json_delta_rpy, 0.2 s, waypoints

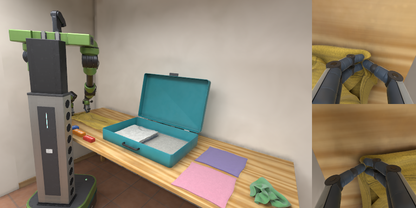R 649 38 22, -5 -6 -100, -56 -82 8, 0, tips 0 -6 141, 12 7 144, -12 8 144. L 474 149 22, -5 -7 -100, 56 82 -9, 0, tips 0 5 140, 12 -8 144, -12 -8 144. Base. Camera -1372 -758 636, 97 -1 -23, 1 -100 6

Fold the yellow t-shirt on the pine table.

{"right": {"position": {"x": -0.6, "y": -0.8, "z": 31.9}, "thumb": {"thumb_x": 0.0, "thumb_y": 19.8, "thumb_z": -12.0}, "index": {"index_x": 0.0, "index_y": -18.6, "index_z": -9.9}, "middle": {"middle_x": 0.0, "middle_y": -19.0, "middle_z": -9.0}}, "left": {"position": {"x": -0.3, "y": 0.0, "z": 31.2}, "thumb": {"thumb_x": 0.0, "thumb_y": -19.4, "thumb_z": -11.8}, "index": {"index_x": 0.0, "index_y": 17.7, "index_z": -8.9}, "middle": {"middle_x": 0.0, "middle_y": 18.1, "middle_z": -9.1}}, "base": {"forward": 0.1, "left": 0.0, "turn_left": 0.0}}
